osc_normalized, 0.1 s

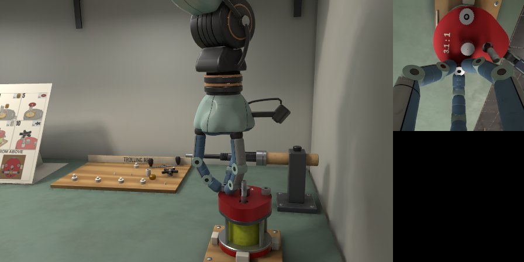R 440 -168 115, 1 -1 -100, -99 13 -1, 9, tips 0 -12 145, 12 6 146, -10 7 146. Base. Camera -31 -373 309, 86 47 -20, 47 -88 -3

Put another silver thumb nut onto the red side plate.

[0.000, 0.000, 0.025, -0.001, -0.002, 0.056, 1.00, 0.000, -0.037, 0.013, 0.038, 0.019, 0.019, -0.031, 0.031, 0.019, 0.000, 0.000, 0.000]
